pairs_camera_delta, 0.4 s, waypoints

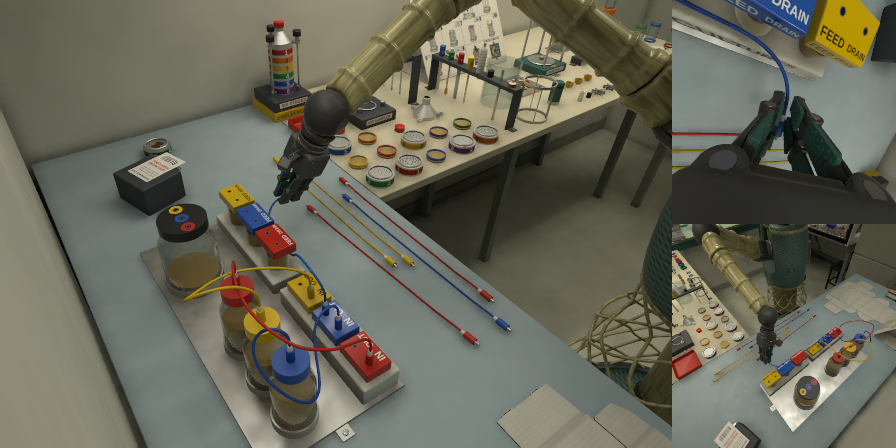R -105 -70 1113, -38 61 70, -53 -76 37, 11. Camera 737, 1 -78 -63

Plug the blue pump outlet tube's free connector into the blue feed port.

position x=+5 y=-15 z=-33 rotation rx=+2.8 ry=+4.8 rz=+27.1 grip=-11
